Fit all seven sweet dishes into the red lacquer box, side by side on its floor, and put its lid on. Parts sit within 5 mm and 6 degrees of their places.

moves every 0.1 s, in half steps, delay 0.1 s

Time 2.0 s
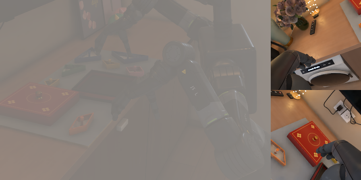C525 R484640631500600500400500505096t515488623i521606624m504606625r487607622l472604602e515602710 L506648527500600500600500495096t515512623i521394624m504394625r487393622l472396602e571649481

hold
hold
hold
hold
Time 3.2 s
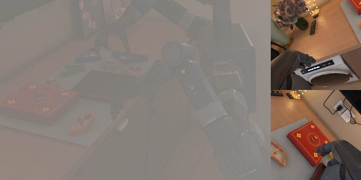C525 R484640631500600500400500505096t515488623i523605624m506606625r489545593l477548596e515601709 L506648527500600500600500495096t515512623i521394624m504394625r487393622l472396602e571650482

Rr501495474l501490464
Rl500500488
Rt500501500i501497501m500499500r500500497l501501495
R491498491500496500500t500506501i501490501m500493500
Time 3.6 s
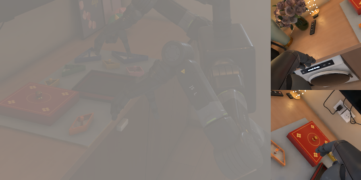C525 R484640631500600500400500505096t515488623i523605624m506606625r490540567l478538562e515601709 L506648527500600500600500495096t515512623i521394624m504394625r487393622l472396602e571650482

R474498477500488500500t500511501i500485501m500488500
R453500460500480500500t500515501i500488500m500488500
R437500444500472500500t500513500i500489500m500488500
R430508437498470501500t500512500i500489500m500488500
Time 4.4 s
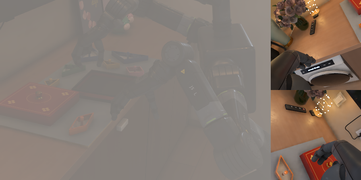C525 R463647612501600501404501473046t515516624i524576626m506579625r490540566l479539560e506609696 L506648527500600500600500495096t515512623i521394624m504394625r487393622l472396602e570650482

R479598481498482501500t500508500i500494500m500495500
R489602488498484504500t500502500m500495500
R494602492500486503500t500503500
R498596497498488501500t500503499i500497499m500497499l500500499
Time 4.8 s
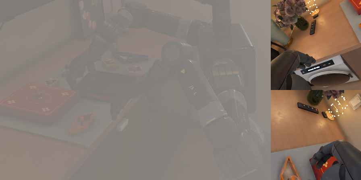C525 R458668608500600500408500461030t515524624i524569626m506570625r490540566l479539560e502621694 L506648527500600500600500495096t515512623i521394624m504394625r487393622l472396602e570650482

R499584498498490501500t499500500i500499500m500499500
R501566502498492501500t500501500
R501548502i500501500
R501526502500498500500
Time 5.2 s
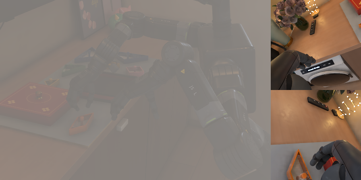C525 R457686607500600500411500454027t515526624i524567626m506568625r490540566l479539559e501632695 L506648527500600500600500495096t515512623i521394624m504394625r487393622l472396602e570650482

hold
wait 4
R502496503
hold
R502496503
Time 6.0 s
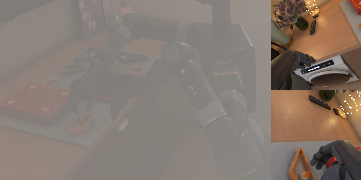C525 R457688607500600500411500454027t515526624i524568625m506568625r490540566l478539559e501633695 L506648527500600500600500495096t515512623i521394624m504394625r487393622l472396602e570650482

hold
hold
R503508500t500503500i500497500m500497500
R502520499t500504499i500499500m500498499
R502530499t500502500i500499500m500498500
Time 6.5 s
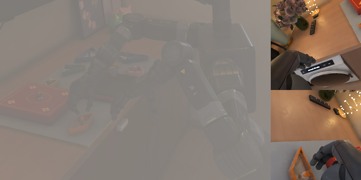C525 R457689607500600500411500454024t515527624i524566625m506567625r490540566l478539559e501633695 L506648527500600500600500495096t515512623i521394624m504394625r487393622l472396602e570650482

R501530502t500502500i500499500m500499500
R502524503t501506499i499497499m500497499r500500498l500501499
R501516502t500501500i500499500m500499500r500500501l501500500
R501508502t500498500r500500501
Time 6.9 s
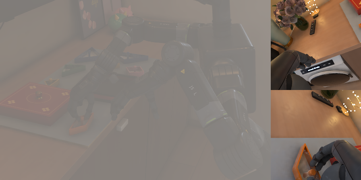C525 R457695607500600500411500454018t516532624i523564625m506564625r490540565l478539559e501637695 L506648527500600500600500495096t515512623i521394624m504394625r487393622l472396602e570650482

Rm500501501l500500501
hold
Rt500501500i500498500m500497500
Rt500504500i500496500m500495500
Ri500496500m500495500
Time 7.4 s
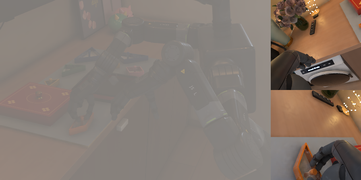C525 R457696607500600500411500454021t515529624i524565625m506564625r490540566l478539560e501638695 L506648527500600500600500495096t515512623i521394624m504394625r487393622l472396602e570650482

Rt500503500i500496500m500495500
Rt500503500i500496500m500495500
Rt500503500i500496500m500495499
Rt500503500i500495500m500499499
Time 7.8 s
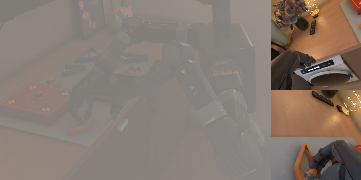C525 R457696607500600500411500454011t515533624i524560625m506558626r490540566l478539560e501638695 L506648527500600500600500495096t515512623i521394624m504394625r487393622l472396602e570650482

Rt500501500i500495500
Ri500499500m500499500
Rt500505499i499498499m500496499r500500499l501500499
Rt501509497i499497498m500495498r500500497l501500497
Ri499496498m500496498
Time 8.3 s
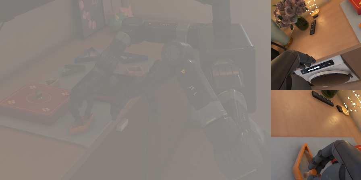C525 R457696607500600500411500454006t515535624i524557625m506556625r490540564l479539558e501638695 L506648527500600500600500495096t515512623i521394624m504394625r487393622l472396602e570650482

R502494503t501509497i499495498m500495498r500500497l501500497
R503476508500506500500r500500497l501501498
R504456519498512501500l501501498
R507450544498522501500r500500497l500500498
R513456569500534500500t500510497l500500498
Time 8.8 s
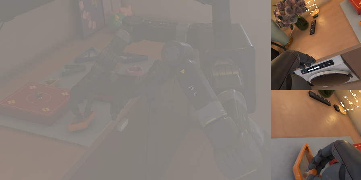C525 R457691609500600500409500458005t516535624i524557625m506555625r490540561l479540555e501635696 L506648527500600500600500495096t515512623i521394624m504394625r487393622l472396602e570650482

R514466584500538500500t500511497i499494498m500494498r500501497l500500498
R514476587501540502500t501512496r500501497l500501498
R513482589501540502500m499494497l500501498
R515488588502540499500i498494498r500501498
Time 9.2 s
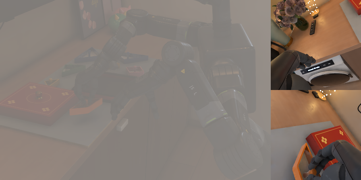C525 R460684627499600500401499486005t516536624i524556625m507555626r490541558l479541552e506630709 L506648527500600500600500495096t515512623i521394624m504394625r487393622l472396602e571650482

R516490590502540499500l500501499
R515492588500540500500
R514492591501540502500r499502499
R514494591501540502500
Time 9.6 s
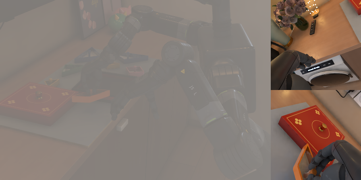C525 R463683643499600500401499512005t516536624i524557625m506555625r490541556l478542551e511630717 L506648527500600500600500495096t515512623i521394624m504394625r487393622l472396602e571650482

R513496589500540500500
R515498588500540500500e531494539
R515498588500540500500
R515498588501540502500
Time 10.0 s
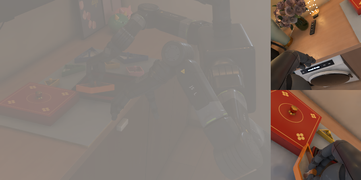C525 R466682664498600500410498544005t516536624i524557625m506555625r490543556l478542551e519629728 L506648527500600500600500495096t515512623i521394624m504394625r487393622l472396602e571650482

R513498589501540502500t500511497
R513498589500538500500
R515498588500538500500
R515498588500540500500
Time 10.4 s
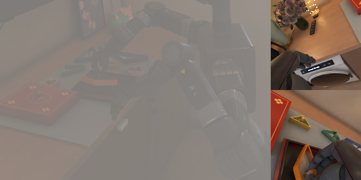C525 R468682681497600501424497565005t516536624i524557625m506555625r490543556l478542551e525630734 L506648527500600500600500495096t515512623i521394624m504394625r487393622l472396602e571650482

R516498590501540502500
R515498588501540502500
R513498582500536500500
R510498572500532500500
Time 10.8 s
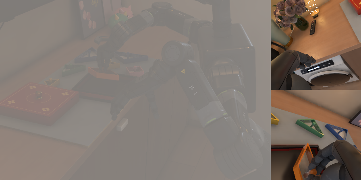C525 R471682699497600502446497584005t516536624i524557625m506555625r490543556l478542551e533631741 L506648527500600500600500495096t515512623i521394624m504394625r487393622l472396602e571650482

R508500556501524502500
R506502535501516502500
R505502516500508500500
hold
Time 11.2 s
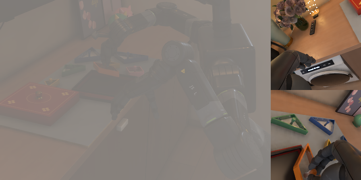C525 R472683711497600502462497592005t516536624i524557625m506555625r490543556l478542551e538632744 L506648527500600500600500495096t515512623i521394624m504394625r487393622l472396602e571650482

hold
hold
hold
Rt499511496
R500498500
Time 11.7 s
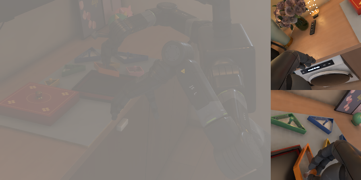C525 R472683712497600502463497593005t516536624i524557625m506555625r490543556l478542551e538632744 L506648527500600500600500495096t515512623i521394624m504394625r487393622l472396602e571650482

hold
R500498500
hold
hold
R502500499500492497500
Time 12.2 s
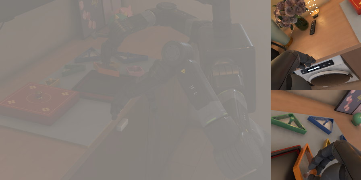C525 R472683712497600502463497593005t515536624i524557625m506555625r490543556l478542551e538632744 L506648527500600500600500495096t515512623i521394624m504394625r487393622l472396602e571650482

R500504497502486493500
R500508500
R500512500500496497500
R501518502
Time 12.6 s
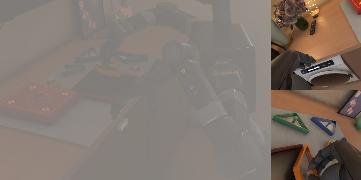C525 R472684711500600503457497590005t515536624i524557625m506555625r490543556l478542551e538632744 L506648527500600500600500495096t515512623i521394624m504394625r487393622l472396602e571650482

R503522500e500500500
R503522500
R500520500
R500516500
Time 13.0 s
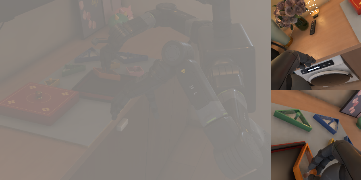C525 R472689712500600503457498590005t515536624i524557625m506555625r490543556l478542551e538633744 L506648527500600500600500495096t515512623i521394624m504394625r487393622l472396602e571650482

R501512502t500508498i499495499m500495498
R503508500t500503499i500498499m500498499
R503504500t500499500i500501500m500501500
Rt500499500i500502500m500502500
